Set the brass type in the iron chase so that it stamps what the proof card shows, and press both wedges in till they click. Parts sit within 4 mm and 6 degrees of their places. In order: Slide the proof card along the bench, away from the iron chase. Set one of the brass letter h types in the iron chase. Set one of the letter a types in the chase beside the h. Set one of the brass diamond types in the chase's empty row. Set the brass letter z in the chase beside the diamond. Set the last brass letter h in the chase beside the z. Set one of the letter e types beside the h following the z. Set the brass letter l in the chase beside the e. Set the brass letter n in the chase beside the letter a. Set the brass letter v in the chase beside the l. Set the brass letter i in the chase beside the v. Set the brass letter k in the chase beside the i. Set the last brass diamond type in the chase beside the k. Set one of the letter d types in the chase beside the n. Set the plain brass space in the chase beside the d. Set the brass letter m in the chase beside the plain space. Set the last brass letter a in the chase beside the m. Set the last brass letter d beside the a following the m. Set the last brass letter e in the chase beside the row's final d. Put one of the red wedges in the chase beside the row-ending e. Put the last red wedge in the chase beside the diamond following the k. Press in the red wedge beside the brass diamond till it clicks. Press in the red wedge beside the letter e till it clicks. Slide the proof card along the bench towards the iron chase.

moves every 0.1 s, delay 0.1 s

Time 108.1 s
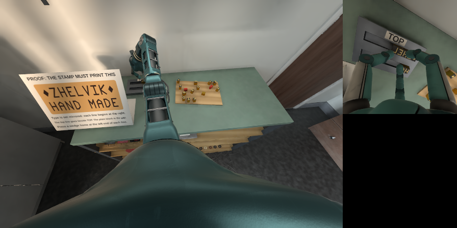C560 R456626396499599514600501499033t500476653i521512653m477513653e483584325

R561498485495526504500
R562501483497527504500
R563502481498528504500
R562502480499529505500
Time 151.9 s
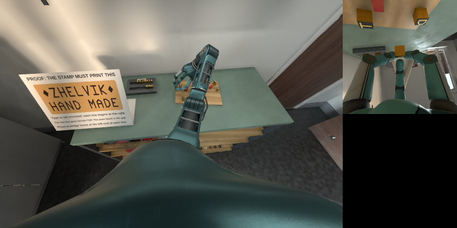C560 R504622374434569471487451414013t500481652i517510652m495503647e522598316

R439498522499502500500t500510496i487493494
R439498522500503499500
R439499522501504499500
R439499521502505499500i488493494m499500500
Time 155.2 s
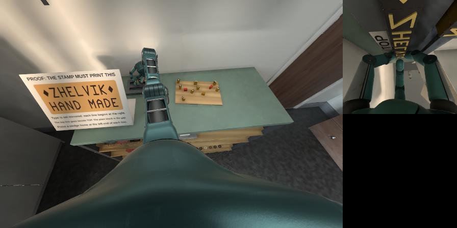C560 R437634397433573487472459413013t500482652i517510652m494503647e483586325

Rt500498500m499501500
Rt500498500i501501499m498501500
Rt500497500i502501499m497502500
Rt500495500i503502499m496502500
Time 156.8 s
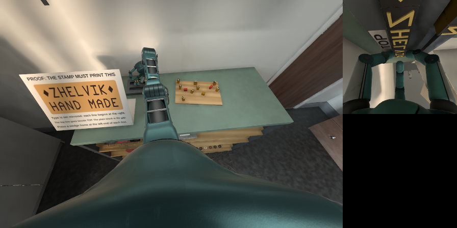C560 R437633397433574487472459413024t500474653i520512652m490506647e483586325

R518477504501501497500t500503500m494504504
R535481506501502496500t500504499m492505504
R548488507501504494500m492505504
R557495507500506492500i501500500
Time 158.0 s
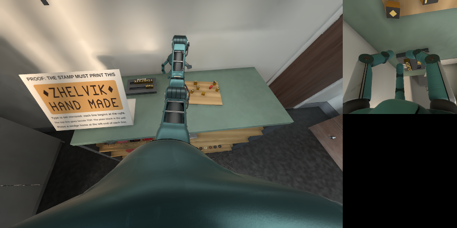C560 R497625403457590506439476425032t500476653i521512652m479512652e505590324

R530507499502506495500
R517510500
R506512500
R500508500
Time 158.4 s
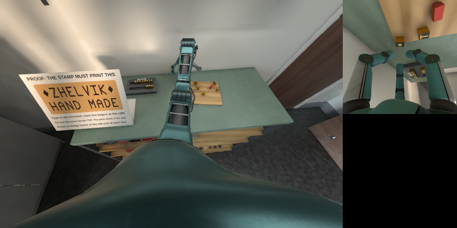C560 R511627402464593511431482430032t500476653i521512652m479512652e509593322

hold
R499500500
hold
R499501500
R499504500500501500500
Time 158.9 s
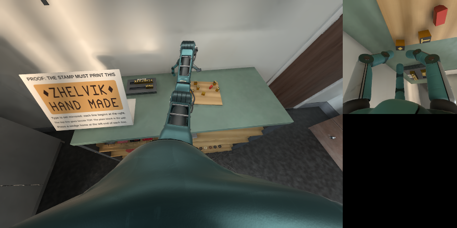C560 R511630402464593511431482430032t500476653i521512652m479512652e509593322

R499507499
R499509499
R500510500
R500509500
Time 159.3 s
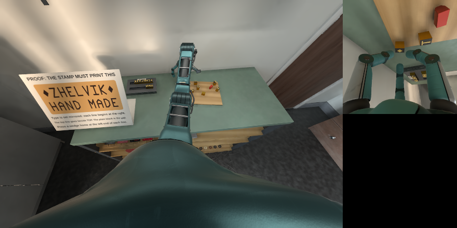C560 R510632402464593511430482431032t500476653i521512652m479512652e509595321

R500507500t500503500i498499500m502499500
R500505500t500505500i496498500m504498500
R500503500t500505500
Rt500505500i496497500m504498500
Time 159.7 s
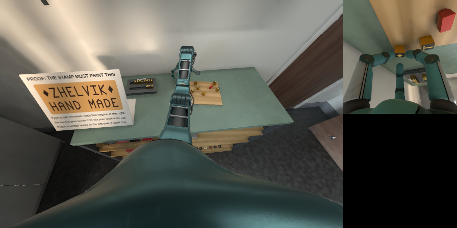C560 R510635402464593511430481431028t500478653i520511652m481511653e509596320

Rt500503498i497498498m503498498
Rt500506497i492496496m507496496
Rt500509495i488493493m510494494
R500500500
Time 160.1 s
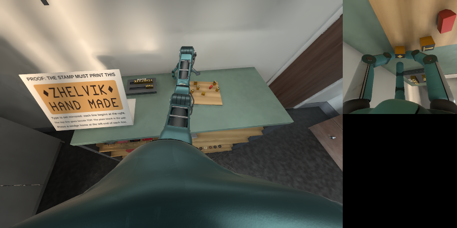C560 R510636402464593511430482431021t500480652i518510652m485508651e509596320

Rt500509496
R500499500t500505498i493496497m498501501
R500496500t500504499i495497498m495503503
R500493500
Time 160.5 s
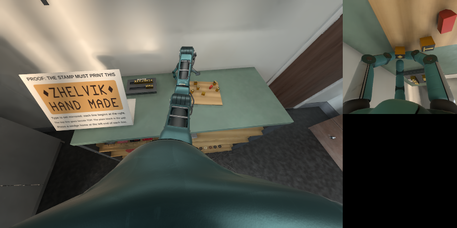C560 R510636402464593511430482431015t500481652i517510652m493504647e509596320

R500486500
R499479500499500500500
R492475500499499500500t500505498m501500500
R482475500499497500500t500506497i493496497m502499499
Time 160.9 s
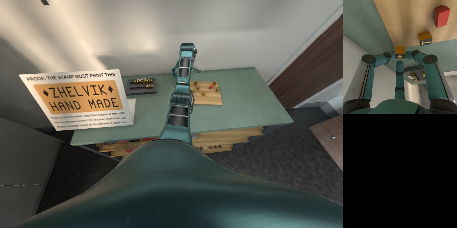C560 R510630402464593511430481431019t500480652i517510652m488507650e509594321

R465481501498495500500t500508496i491495496m503498498
R452488501497492500500i490494495m504498498
R444494499497491500500t500509496i488493494m505497497
R442496498498491500500t500510496i487492494m505497498
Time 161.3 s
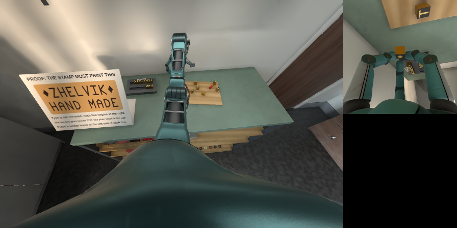C560 R497622402464593506435479427016t500481652i517510652m491505648e502589325

R442497497499492501500
R442498497499492501500
R443498496500492500500
R442498495501491500500
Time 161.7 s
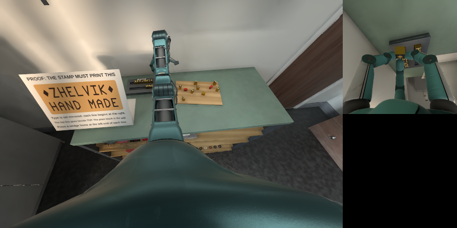C560 R473621401463593499445477420012t500481652i517510652m496503646e490586326

R442500494501492501500
R443500493502492501500
R448501493502493501500
R455504493502494500500
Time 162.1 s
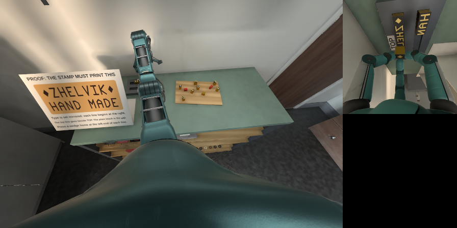C560 R448621399463593496455478413012t500481652i517510652m496502646e477582324

R465507494502496500500
R475510495502497501500
R487512497
R496512499
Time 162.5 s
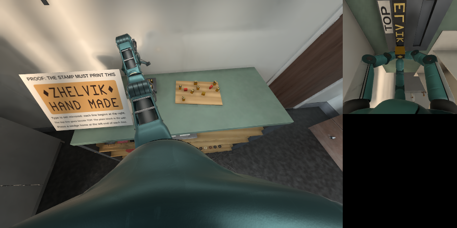C560 R433624397463593496461481410012t500481652i517510652m496502646e469581322

R500508500
hold
hold
hold
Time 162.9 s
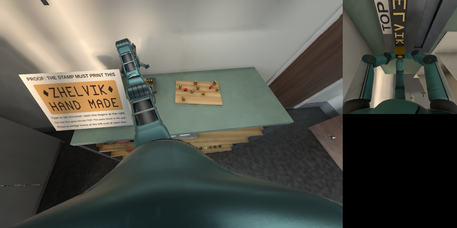C560 R431627396463593496462481410012t500481652i517510652m496502646e469583322

R501504501
R501508501501500499500
R501510501
R500510500
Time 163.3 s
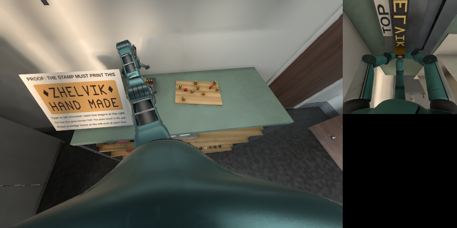C560 R431630396463593497462482409012t500481652i517510652m496502646e469583322

R501508500
R502506500
R503504500
R503503500
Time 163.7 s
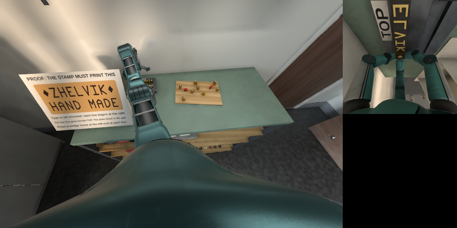C560 R432633397463593497462482409012t500481652i517510652m496502646e469585321

R502503500
R501502500
hold
hold
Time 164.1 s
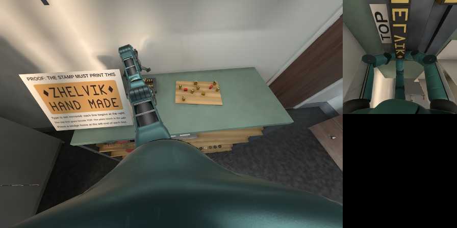C560 R432634397463593497462482409012t500481652i517510652m496502646e470586321

hold
Rt500505498i493496497
Rt500500499i499500500
Rt500499500i501500500m499501500
Rt500499500i501501500m498501500
Rt500498500i502501499m497502500
Rt500497500i502501500
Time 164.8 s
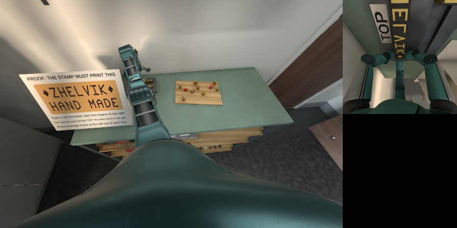C560 R433634397463593497462482409015t500479652i519511653m495503646e470586321

R500500500t500497500i503502500m497502501
Rt500499500i502501500
Ri501500500m492505504
Rt500499500m490506504
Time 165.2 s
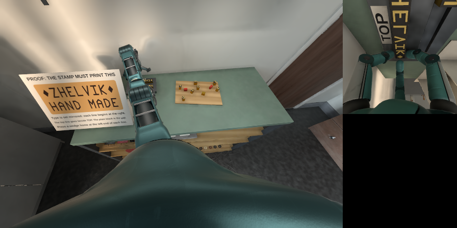C560 R433634397463593497462482409022t500476652i521512652m492505647e470586321

Rt500499500m490506504
Rm493504503
Rm495503502
hold
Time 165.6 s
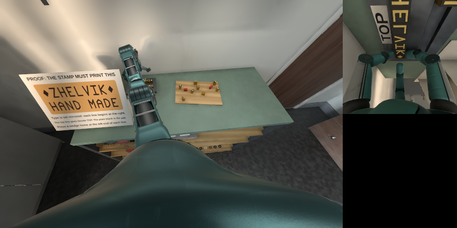C560 R433634397463593497462482409030t500476652i521512652m481511651e470586321

hold
R500492500
R502484500
R510479501498502499500
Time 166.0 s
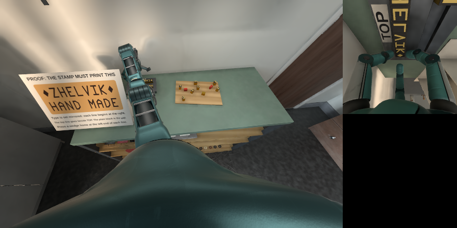C560 R433632397463593497462482409032t500476652i521512652m479512652e470585321

R521481501496505498500
R536486502495508496500
R549492502494512495500
R558495501492515494500
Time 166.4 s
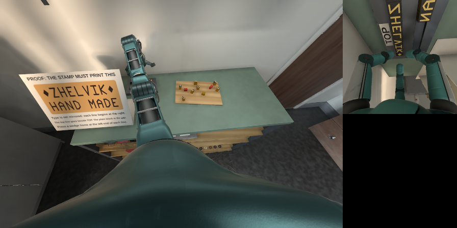C560 R444625397467594495453479414032t500476652i521512652m479512652e473582323

R563498499492516493500
R564499497492517493500
R564501496493517493500
R564501496494518493500
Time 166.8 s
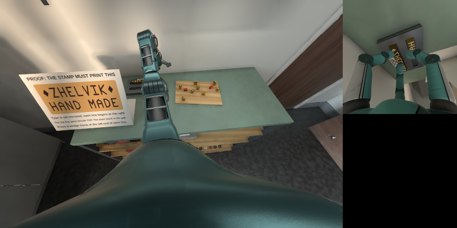C560 R470624396474596492432475431032t500476652i521512652m479512652e482582326

R564502495495519492500
R564502494496519492500
R563502493497519493500
R563502492498519493500
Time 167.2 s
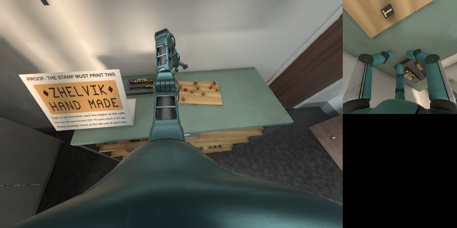C560 R497625394481598492414479454032t500476652i521512652m479512652e493582327

R564501491499519493500
R563501491500519492500
R562500490501518492500
R557500490502516492500
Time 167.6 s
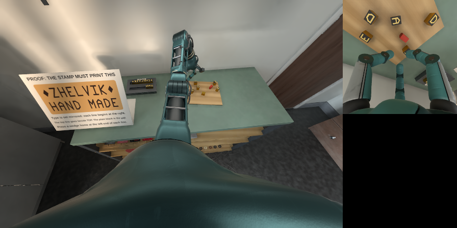C560 R524626390489599495403489480032t500476652i521512652m479512652e505583326

R551500491502515493500
R541503492502512494500
R530505494502509495500
R516510497
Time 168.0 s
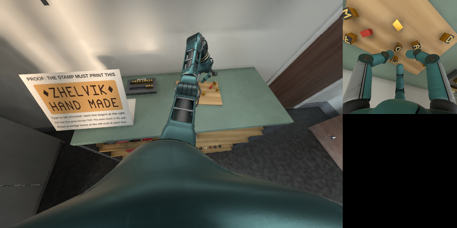C560 R545626386498600499400498500032t500476652i521512652m479512652e514584325

R505512499
R500509500
hold
hold
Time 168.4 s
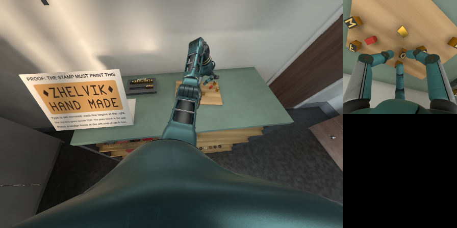C560 R547630386499600500400499502032t500476652i521512652m479512652e516586323

hold
R500503500500500499500
R500507499
R500511499
R500511500
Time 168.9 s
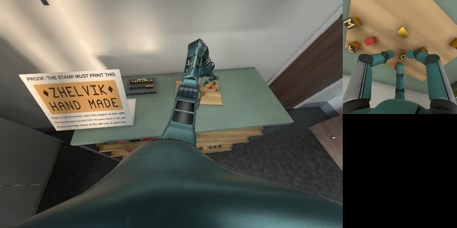C560 R547632386500600500400500502032t500476652i521512652m479512652e515587323

R500509500
R500507500t500502500i498499500m501499500
R500505500t500505500i496498500m503498500
R500503500
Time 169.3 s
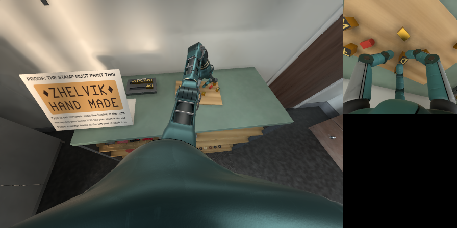C560 R547636386500600500400500502031t500476652i520512652m479512652e515589323

Rt500505500i496498500m503498500
Ri497498500m504498500
Rt500502499i497498499m503498499
Rt500504497i492495496m508496496
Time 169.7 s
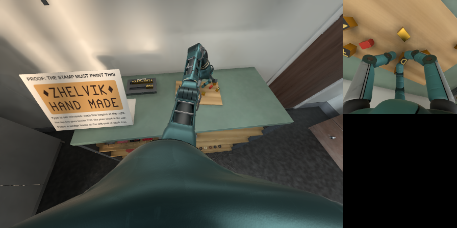C560 R547636386500600500400500502023t500482652i518510653m482511653e515589323

Rt500508496i487493493m512493493
Rm513493493
Rt500505498i487493493
R499497500
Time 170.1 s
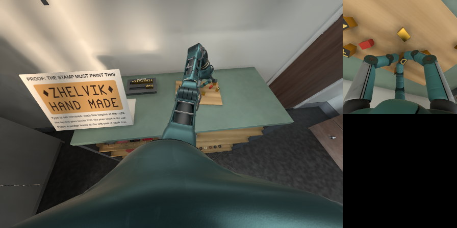C560 R547636386500600500400500502016t500489649i517510652m483510651e515589323

R499492500
R500484500
R499478501501501500500
R493477505503506502500
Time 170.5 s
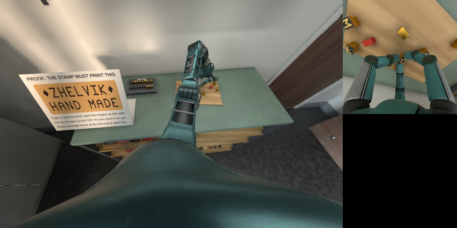C560 R547632386500600500400500502015t500490648i516509652m483510651e515588323

R486480510506511505500
R477487516510518509500
R471494520512524511500
R467498522512528512500
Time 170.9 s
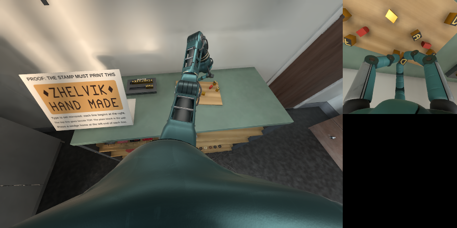C560 R540625391492599512403490521015t500490648i516509652m483510651e514583325

R467499522512529512500
R466500521511529512500
R467500520510529512500
R467500518508529512500
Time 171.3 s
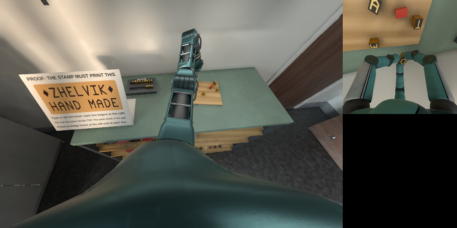C560 R526625401486593533423469555015t500490648i516509652m483510651e511577327

R467500516507530511500
R468500513506530510500
R468501511505529510500
R469501509504529511500
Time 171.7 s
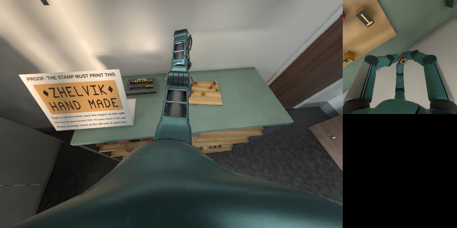C560 R512625408490587548458452577015t500490648i516509652m483510651e505574329

R469500507503530511500
R469500504501530510500
R468500501500530510500
R468499498499529510500
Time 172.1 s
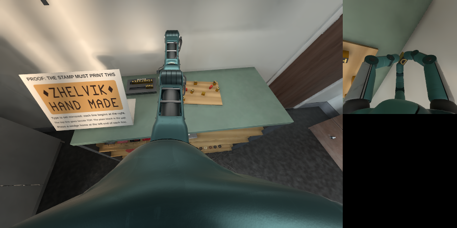C560 R499625411500585553502447585015t500490648i516509652m483510651e499573329

R469499495497529511500
R469497492496529511500
R469497489495530510500
R468498486493529510500
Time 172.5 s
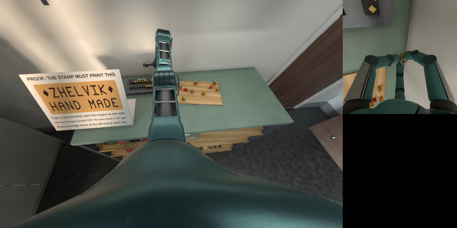C560 R485624408509587548544454577015t500490648i516509652m483510651e493574329

R467497484492528510500
R468497482491528510500
R468498480490528511500
R467498477489528511500
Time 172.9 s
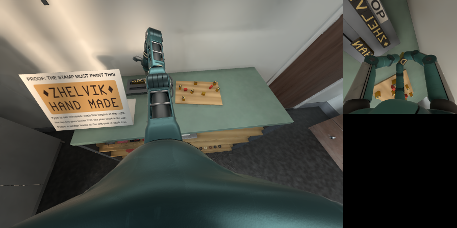C560 R472624401513594532578471555015t500490648i516509652m483510651e487576328

R467499475487527511500
R469500476487525510500
R473502478487522509500
R478504481489518508500
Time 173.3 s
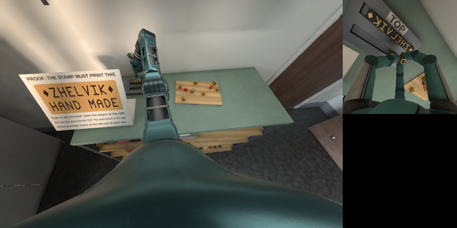C560 R458624391506599511596491525015t500490648i516509652m483510651e483581326

R483507486491514506500
R490510492495507503500
R497511497
R500508499
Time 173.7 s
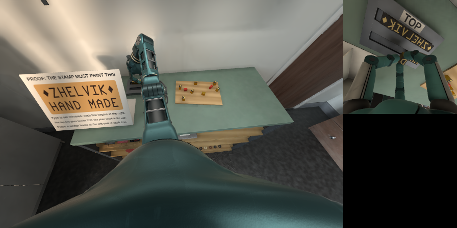C560 R452627385500600500600500510015t500490648i516509652m483510651e482585324

hold
hold
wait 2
R501504500500501501500
R501508501
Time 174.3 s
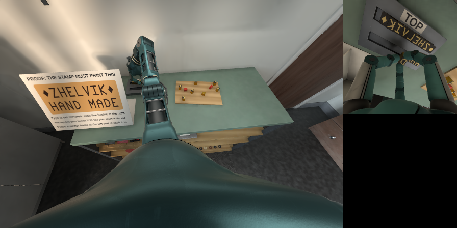C560 R452628385500600500600500510015t500490648i516509652m483510651e482586324

R501511500
R501510500
R501508500
R502506500
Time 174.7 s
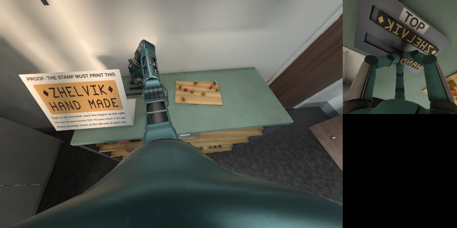C560 R452633385499600500600501509015t500490648i516509652m483510651e482588323

R502504500
R502503500
R501502500
R501502500
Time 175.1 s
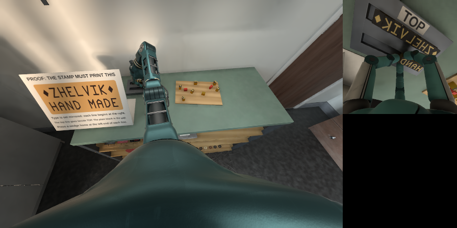C560 R453635385499600500600501509015t500490648i516509652m483510651e483589323

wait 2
Ri488493494
Rt500496501i492495496m508495496
Rt500490503i499500499m501499499
Rt500486505i504502501m496502501
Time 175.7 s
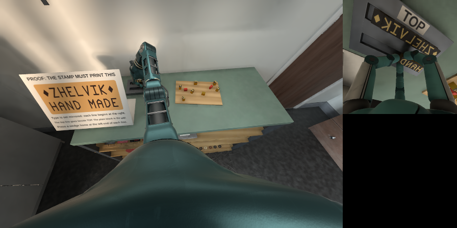C560 R453635386499600500600501509016t500490648i516509652m483510651e483589323

Ri505503501m496502501
Rt500494502m496502501
hold
Rm499500500
